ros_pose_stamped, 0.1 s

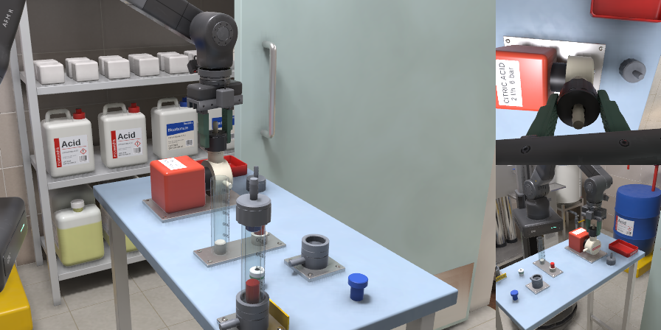R 576 130 139, 0 0 -100, 88 47 0, 46. Camera 419 -1001 470, 19 93 -32, 98 -19 1
pose: {position: {x: 0.5755, y: 0.1301, z: 0.1393}, orientation: {x: -0.514, y: -0.858, z: -0.001, w: 0.001}}
gripper: {position: 0.0463}

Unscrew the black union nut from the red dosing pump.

pose: {position: {x: 0.5746, y: 0.1304, z: 0.1393}, orientation: {x: -0.295, y: -0.955, z: -0.001, w: -0.001}}
gripper: {position: 0.0365}
